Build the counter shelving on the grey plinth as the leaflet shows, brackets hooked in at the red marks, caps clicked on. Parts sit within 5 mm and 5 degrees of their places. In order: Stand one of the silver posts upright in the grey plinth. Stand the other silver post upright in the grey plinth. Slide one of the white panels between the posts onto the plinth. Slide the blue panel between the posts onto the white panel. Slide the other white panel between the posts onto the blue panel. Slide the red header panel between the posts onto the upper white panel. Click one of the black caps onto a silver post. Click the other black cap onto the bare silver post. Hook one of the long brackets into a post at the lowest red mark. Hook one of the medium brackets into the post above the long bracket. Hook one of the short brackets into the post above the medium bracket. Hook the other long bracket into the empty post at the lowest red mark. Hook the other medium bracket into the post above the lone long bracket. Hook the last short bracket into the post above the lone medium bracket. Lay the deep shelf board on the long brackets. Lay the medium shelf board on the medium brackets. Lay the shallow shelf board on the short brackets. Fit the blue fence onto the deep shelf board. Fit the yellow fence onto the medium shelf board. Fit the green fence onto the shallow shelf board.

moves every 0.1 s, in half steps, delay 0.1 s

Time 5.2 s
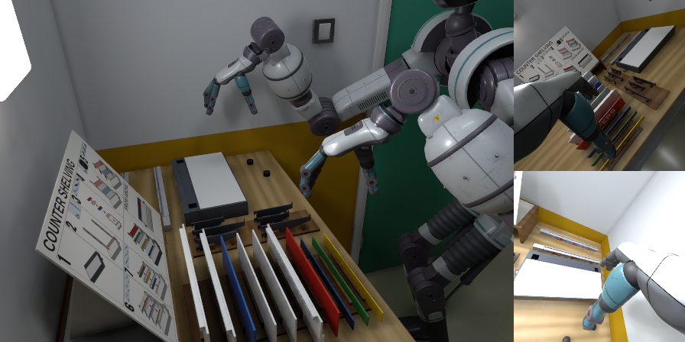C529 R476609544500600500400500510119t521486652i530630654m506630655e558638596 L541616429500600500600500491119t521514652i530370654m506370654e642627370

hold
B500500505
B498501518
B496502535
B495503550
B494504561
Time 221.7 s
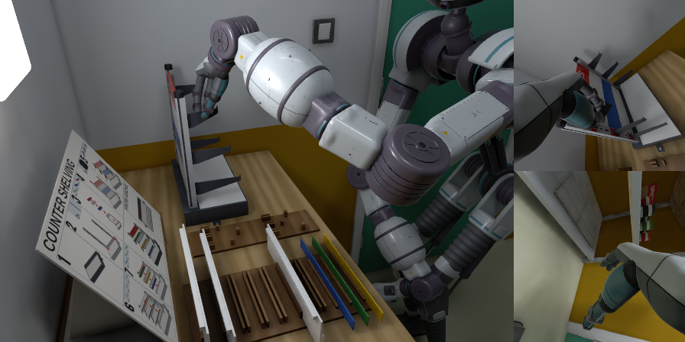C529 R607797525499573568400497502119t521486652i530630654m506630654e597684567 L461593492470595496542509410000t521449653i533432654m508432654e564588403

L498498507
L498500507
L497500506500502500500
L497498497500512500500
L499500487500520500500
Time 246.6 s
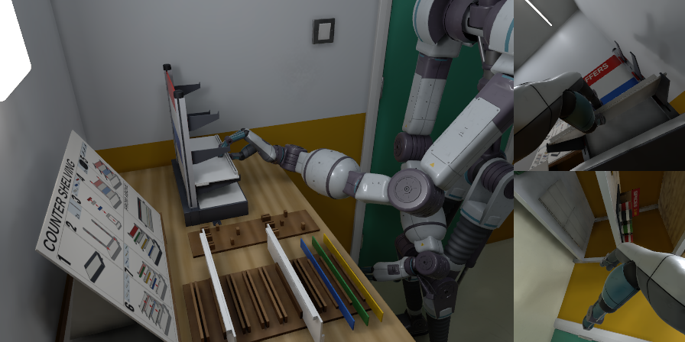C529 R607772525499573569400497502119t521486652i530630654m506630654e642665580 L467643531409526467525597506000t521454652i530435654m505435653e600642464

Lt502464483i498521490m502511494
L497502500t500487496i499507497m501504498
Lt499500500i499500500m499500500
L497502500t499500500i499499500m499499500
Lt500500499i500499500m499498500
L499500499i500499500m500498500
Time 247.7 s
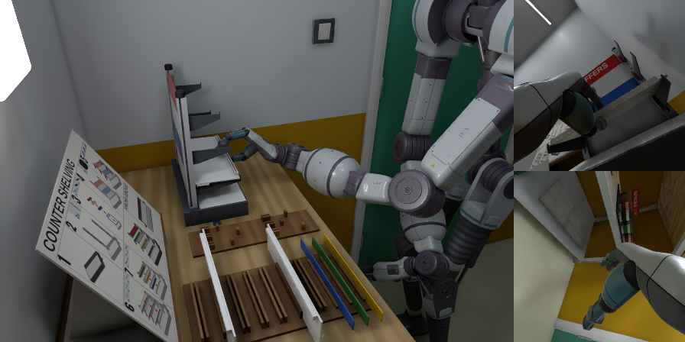C529 R607772525499573569400497502119t521486652i530630654m506630654e642665580 L470643532410527467526596507023t521465653i530421654m505422654e601643464

L542498512t500500501
L535498510e514508492
L525500506
L511500503
L504502501
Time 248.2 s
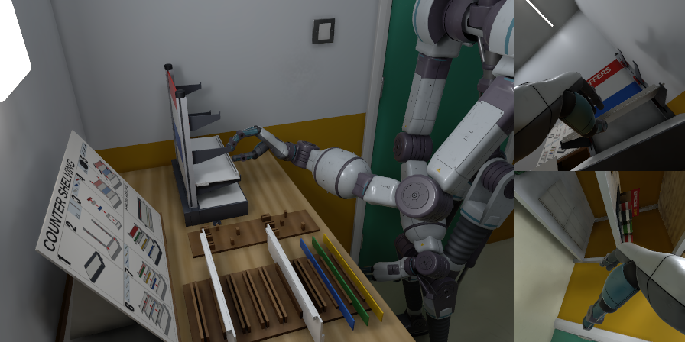C529 R607772525499573569400497502119t521486652i530630654m506630654e642665580 L478643534410527467526596507025t521465654i530420654m506420654e605646462

hold
hold
L510488485502500493500t500499499
L523474466504500487500i500501500
L536460445507500482500t500499500
L545454431509500478500e538504427
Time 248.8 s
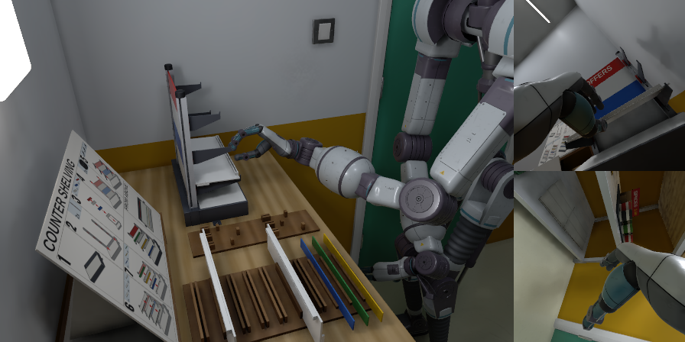C529 R607772525499573569400497502119t521486652i530630654m506630654e642665580 L482639529412534468533594509024t521464653i530420654m506420654e610647455

L549448422510502473500e538498421
L547448419510502473500e537494426
L541452413510500473500e531490428
L534460409510500473500e525484428
L524468401507500473500e521476424
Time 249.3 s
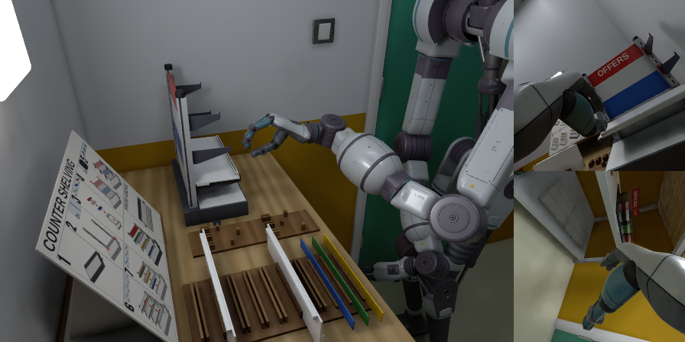C529 R607772525499573569400497502119t521486652i530630654m506630654e642665580 L494627507423558473555582517023t521464653i530420654m506420654e620645434

L514474397507500473500e518468421
L502486395507500476500e517462422
L490498395507502479500e517460422
L482506395507502479500e517458425
L478512396506502480500e515456432
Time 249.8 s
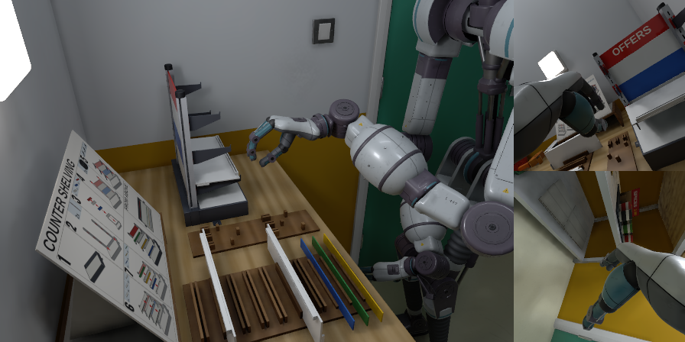C529 R607772525500573569400497502119t521486652i530630654m506630654e642665580 L496624479438576479572565522023t521464653i530421654m506420654e625635412

L472512399505502482500e514452437
L469518399505502482500e512452441
L468518398506502480500e508452445
L469520399507502479500e505452448
L469516399507502479500e502450453
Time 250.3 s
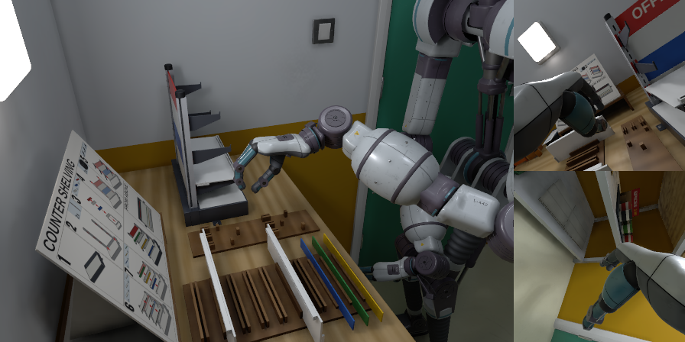C529 R607772525499573569400497502119t521486652i530630654m506630654e642665580 L489629451453587485584550524023t521464653i530421654m506420654e628622396

L468516398506502477500e499450459
L466518399506502477500e493450465
L466520399507502476500
L466518399507504476500
L466518399507504476500
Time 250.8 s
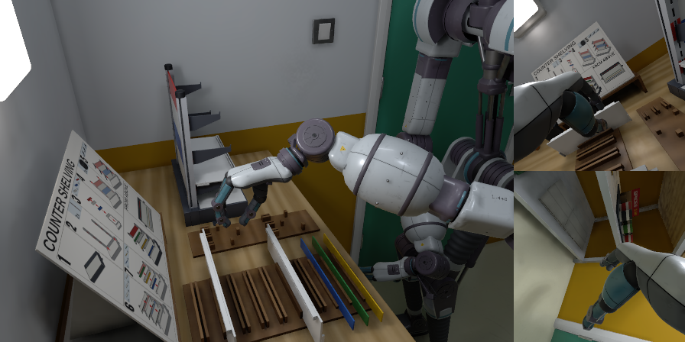C529 R607772525499573569400497502119t521486652i530630654m506630654e642665580 L481635423473596491593528525023t521464653i530421654m506420654e625608387

L466518405507502476500
L469516413506502477500
L476514435506502483500
L484510454503502489500
L493504476500500494500
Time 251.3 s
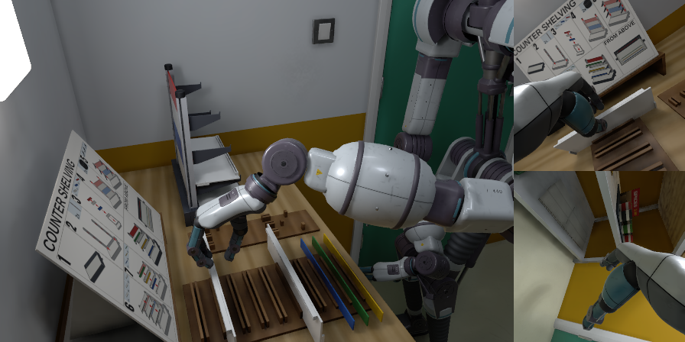C529 R607772525499573569400497502119t521486652i530630654m506630654e642665580 L475640401493600499597507523023t521464653i530421654m506420654e616601387

hold
hold
hold
L496522496
L492540491500498500500
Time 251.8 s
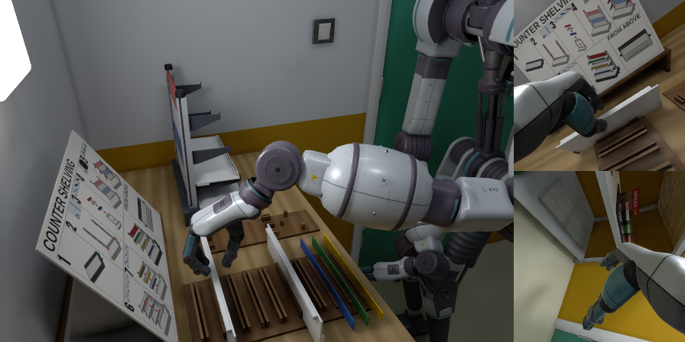C529 R607772525499573569400497502119t521486652i530630654m506630654e642665580 L474640399494600498597506523023t521464653i530421654m506420654e616601388

L493548493e497510506
L497538497
L501522499
hold
hold
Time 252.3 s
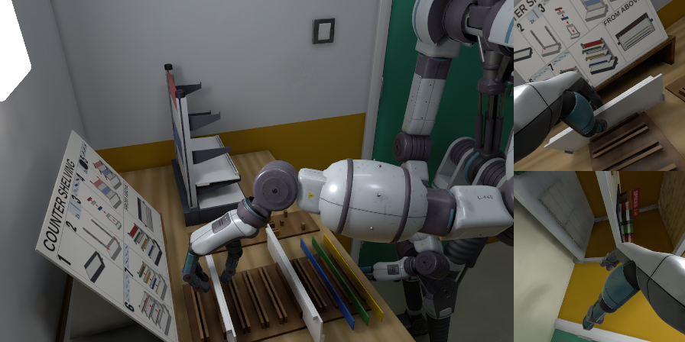C529 R607772525499573569400497502119t521486652i530630654m506630654e642665580 L473650397494600498597506524023t521464653i530421654m506420654e616604389

hold
hold
hold
Lt500496500i500502500m500503500
L500500500t500495500i500503500m500505500
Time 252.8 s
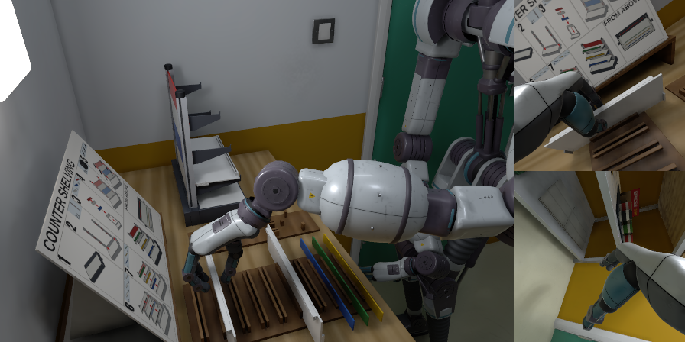C529 R607772525499573569400497502119t521486652i530630654m506630654e642665580 L473650397494600498597506524022t521463653i530421654m506420654e616604389

L501502501t500495500i500503500m500505500
Lt500495500i500503500m500505500
L503502500t500495500i500503500m500505500
L501502499t500495500i500503500m500505500
Lt500495500i500504500m500505500
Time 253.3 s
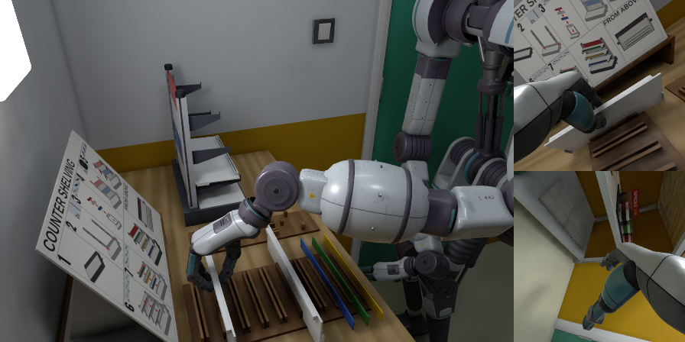C529 R607772525499573569400497502119t521486652i530630654m506630654e642665580 L474650397494600498597506524008t522455654i530426654m506429654e616604389

L501502501t500500499m500505500
L501502501t500501499i500499500m500502500
L503504500t502480493i499510496m501505497
Lt505462484i499522491m501510494
Lt507453474i499530485m501515491
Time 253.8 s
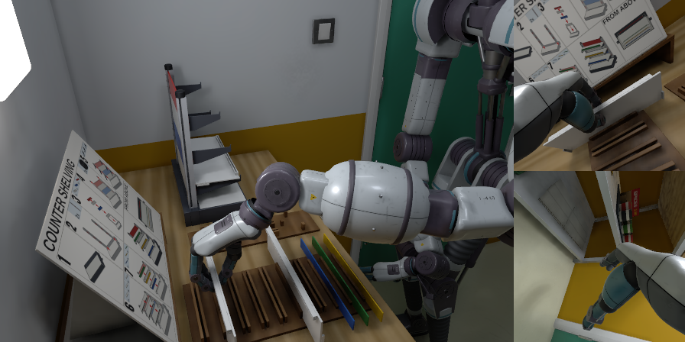C529 R607772525499573569400497502119t521486652i530630654m506630654e642665580 L474651398494600498597506524000t522450652i530429654m506432654e617604389

Lm501516491
L499494499t506456475
L499476499
L500454503
L511440523500502508500
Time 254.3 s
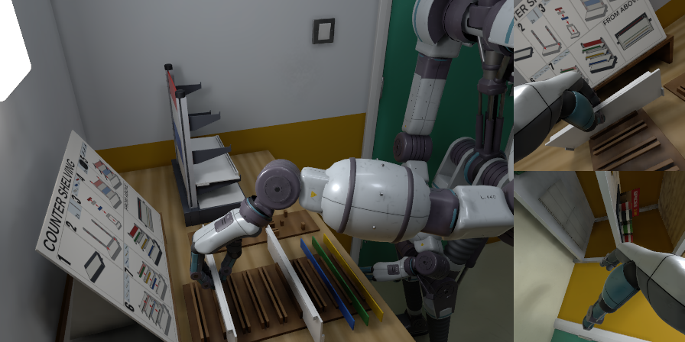C529 R607771525499573569400497502119t521486652i530630654m506630654e642665580 L475647398495600498597505524000t522449652i529430653m507432654e617603388

L528438546501506516500
L544452569503512520500
L554466581504514524500
L557472587505514526500
L555474586505514526500e565512481
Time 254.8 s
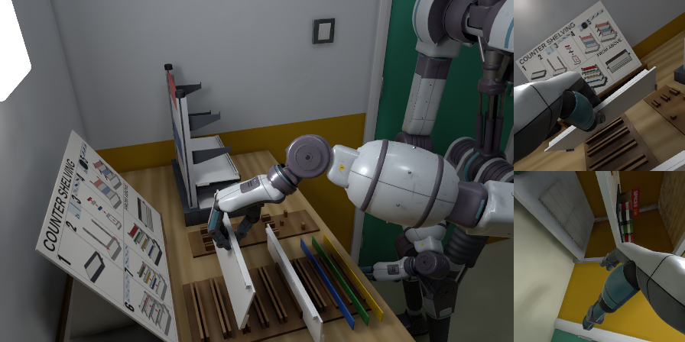C529 R607772525499573569400497502119t521486652i530630654m506630654e642665580 L485634416476597502596523515000t523449652i529430653m507433653e631605382

L552476589505514526500e560512487
L552478591505512526500
L550478591504510524500
L545478593501510524500
L537478595501506524500
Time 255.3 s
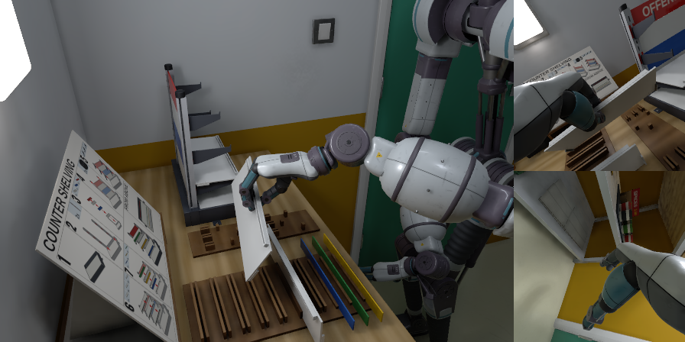C529 R607772525499573569400497502119t521486652i530630654m506630654e642665580 L498627442454588507589546506000t523449652i529430653m507433653e645612382

L531482598501502521500
L525482601500500520500
L521484602498496521500e496578571
L515486602498494521500
L511484603497492520500
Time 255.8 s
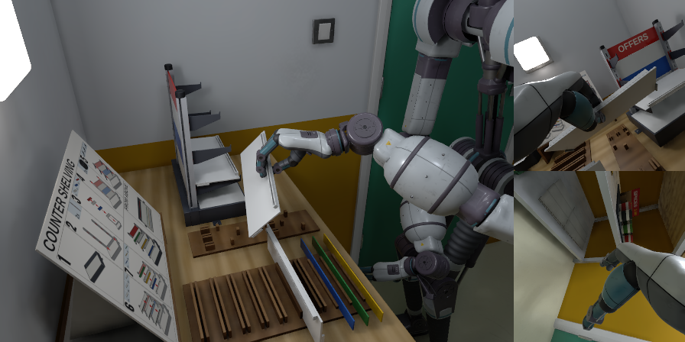C529 R607772525499573569400497502119t521486652i530630654m506630654e642665580 L503622469437578506578562506000t523449652i529430653m507433653e645633400

L507482605497490520500
L505482606494490520500t504458476e481572613
L504482605493490521500e481562613
L503478603491490522500e481556616
L500480603490490524500e483548617
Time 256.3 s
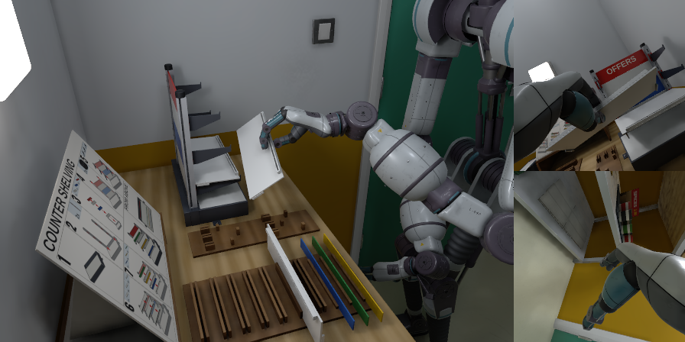C529 R607772525499573569400497502119t521486652i530630654m506630654e642665580 L504617498424564495564576509000t523449652i529431653m507433653e640652431

L497474603488488525500e481538616
L494472603487488527500e480528611
L491474603485488525500e462510584
L490474602485488525500e442496561
L486474595487490527500e445492561
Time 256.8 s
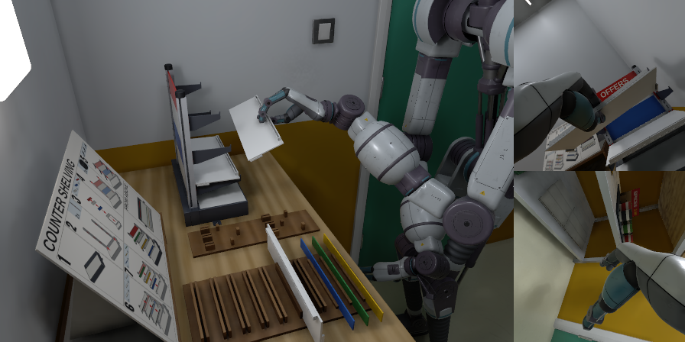C529 R607771525499573569400497502119t521486652i530630654m506630654e642665580 L502608526412543479543590504000t523449652i529431653m507433653e630657457

L471492576487492527500e455492554
L457502556487492527500e456488538
L454514525491496520500
L462518501496500513500
L479510493498500507500
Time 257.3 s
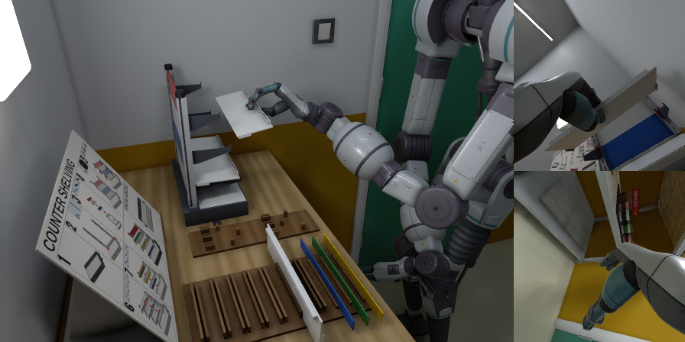C529 R607772525499573569400497502119t521486652i530630654m506630654e642665580 L491608538407522471524597497000t523449652i529431653m507433653e619654466

hold
L501498499
L500500500500502500500
hold
hold
